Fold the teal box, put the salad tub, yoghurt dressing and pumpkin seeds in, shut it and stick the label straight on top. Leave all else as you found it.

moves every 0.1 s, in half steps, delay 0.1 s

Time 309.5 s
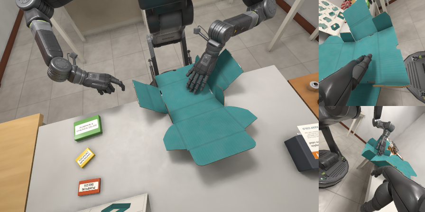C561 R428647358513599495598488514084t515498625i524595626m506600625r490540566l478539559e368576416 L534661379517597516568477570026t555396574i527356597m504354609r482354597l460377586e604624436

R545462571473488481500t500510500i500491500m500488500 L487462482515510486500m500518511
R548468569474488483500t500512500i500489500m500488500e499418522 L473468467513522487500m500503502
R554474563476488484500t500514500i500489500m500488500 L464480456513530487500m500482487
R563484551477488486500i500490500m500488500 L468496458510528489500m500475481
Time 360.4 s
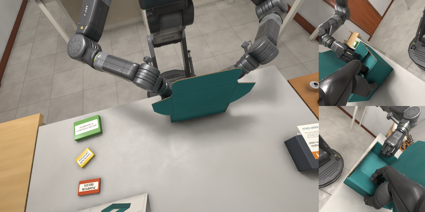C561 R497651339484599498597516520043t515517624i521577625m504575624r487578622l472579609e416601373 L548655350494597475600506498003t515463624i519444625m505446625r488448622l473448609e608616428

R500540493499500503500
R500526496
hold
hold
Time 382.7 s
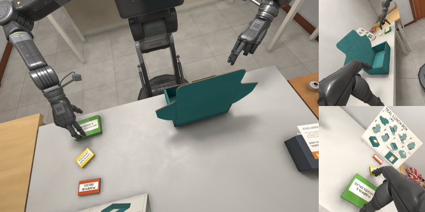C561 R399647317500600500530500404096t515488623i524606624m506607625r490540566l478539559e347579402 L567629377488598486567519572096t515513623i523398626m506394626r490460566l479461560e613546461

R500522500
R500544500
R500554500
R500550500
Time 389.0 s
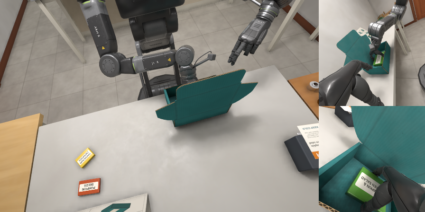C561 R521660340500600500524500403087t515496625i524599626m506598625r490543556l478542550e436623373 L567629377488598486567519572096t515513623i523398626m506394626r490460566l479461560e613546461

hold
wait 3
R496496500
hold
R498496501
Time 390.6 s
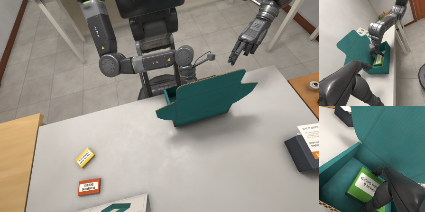C561 R521660340500600500524500403093t515493624i524602625m506600626r490543556l478542550e436623373 L567629377488598486567519572096t515513623i523398626m506394626r490460566l479461560e613546461

Rt501495498r500499503
Ri499503499m500504500r500498507l501498506
Ri500501500r500500504l501499503
Rr500500504l501498504
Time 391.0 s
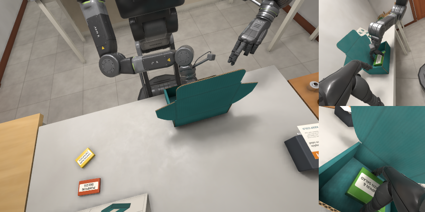C561 R521660340500600500524500403096t516488623i524606624m506606626r490542560l478541554e436623373 L567629377488598486567519572096t515513623i523398626m506394626r490460566l479461560e613546461

Rt499500500r500500502l501499503
Rr500500502
Rr500500502l500500502
Rr500499501
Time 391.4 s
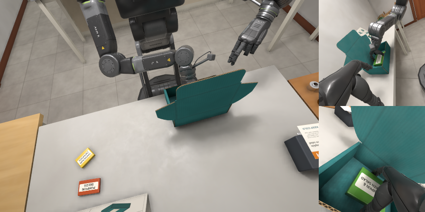C561 R521660340500600500524500403096t515488622i524606624m506607626r490541565l479539559e436623373 L567629377488598486567519572096t515513623i523398626m506394626r490460566l479461560e613546461

Rr500499501
Rr500499501
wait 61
R498460501t500511502i500491501m500494500
R498422501i500486501m500489500
R500402500t500510502m500489500e518468471
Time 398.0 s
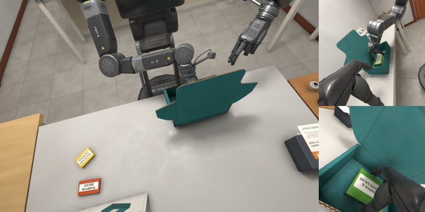C561 R521655340500600500524500403094t515492624i524601625m506603626r490540566l479539559e436623372 L567629377488598486567519572096t515513623i523398626m506394626r490460566l479461560e613546461

R495408499t500506500i500495500m500491500
R476422496500496500500t500504500i500498500
R452444494501492502500t500501500m500500499
R419470490501486502500t500505501i500496501m500497500
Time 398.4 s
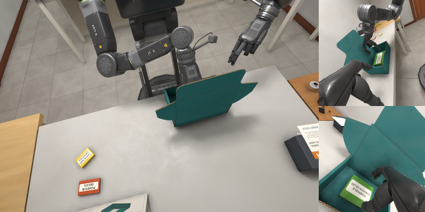C561 R518638340500600500525500403076t515501624i524592625m506593626r490540566l479539559e438617367 L567629377488598486567519572096t515513623i523398626m506394626r490460566l479461560e613546461

R400488488500484500500t500501500i499500500m500499500
R387498486500482500500i500501500e379500500
R387500486502482499500e376490507
R388502481502482499500
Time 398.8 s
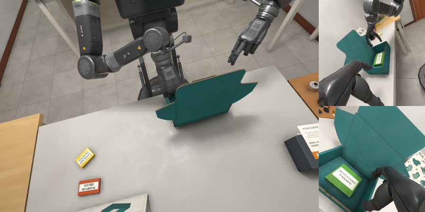C561 R498636337500600499537499407074t515502625i524591626m506592625r490540566l479539559e418617365 L567629377488598486567519572096t515513623i523398626m506394626r490460566l479461560e613546461

R391504474500482500500
R397508461500484500500
R400510450501486502500
R404514441500486500500
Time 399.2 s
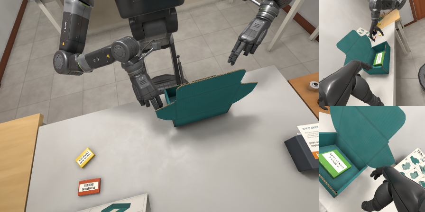C561 R476637331500600500548500412074t515502624i524592626m506592625r490540566l479539559e393613370 L567629377488598486567519572096t515513623i523398626m506394626r490460566l479461560e613546461

R403514439500486500500
R402516438500488500500
R405514438500488500500
R405514438500488500500
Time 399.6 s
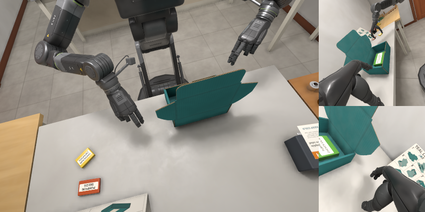C561 R456640318500600500556500417074t515502624i524592626m506592625r490540566l479539559e376606376 L567629377488598486567519572096t515513623i523398626m506394626r490460566l479461560e613546461

R403514439500486500500
R406516440500486500500
R406514440500488500500
R406514440500488500500
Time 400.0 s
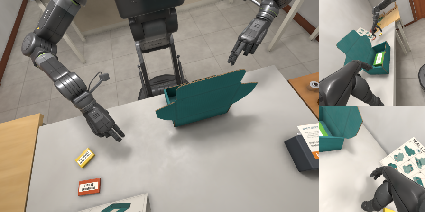C561 R437643306500600500564500423074t515502624i524592626m506592625r490540566l479539559e367599379 L567629377488598486567519572096t515513623i523398626m506394626r490460566l479461560e613546461

R405514438500486500500
R407514439497486499500
R406514440498486501500
R407514442500486500500
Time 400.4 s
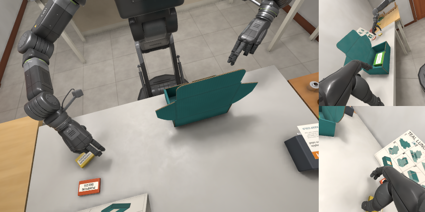C561 R417647293500600500571500429074t515502624i524592626m506592625r490540566l479539559e366596379 L567629377488598486567519572096t515513623i523398626m506394626r490460566l479461560e613546461

R413512445500488500500
R443510464498492501500
hold
hold
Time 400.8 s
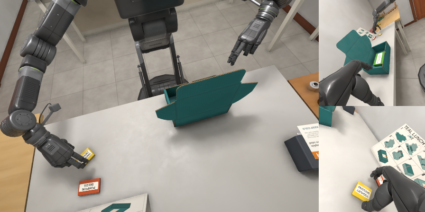C561 R403649284501600500576499435074t515502624i524592626m506592625r490540566l479539559e371596373 L567629377488598486567519572096t515513623i523398626m506394626r490460566l479461560e613546461

hold
hold
hold
hold
R499500503
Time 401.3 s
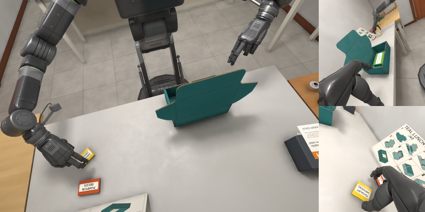C561 R403649284500600500576500435074t515502624i524592626m506592625r490540566l479539559e371596373 L567629377488598486567519572096t515513623i523398626m506394626r490460566l479461560e613546461

hold
hold
hold
R498520501
